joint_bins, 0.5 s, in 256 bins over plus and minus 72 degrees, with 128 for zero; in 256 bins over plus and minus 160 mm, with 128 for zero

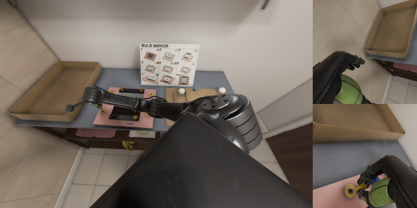R joints 42 7 -44 84 6 -85 48, 575 -45 78, 0 0 -100, 99 -11 0, 6, tips 15 35 124, 24 56 126, 6 56 125, -10 43 56, -22 42 51. L joints 114 62 -73 111 86 -97 48, 442 274 450, 0 0 -100, -100 0 0, 96, tips 15 12 123, 21 -106 124, 4 -106 125, -13 -107 122, -28 -104 102. Torso joints 462. Base. Head -44 55. Camera 75 -48 620, 41 -40 -82, -69 -72 0

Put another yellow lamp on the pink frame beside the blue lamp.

128 128 128 129 128 128 128 0 128 128 128 128 128 128 128 128 128 128 128 128 128 128 128 128 128 128 128 128 128 128 255 128 128 128 128 128 128 128 128 128 128 128 128 128 128 128 128 128 128 128 128 128
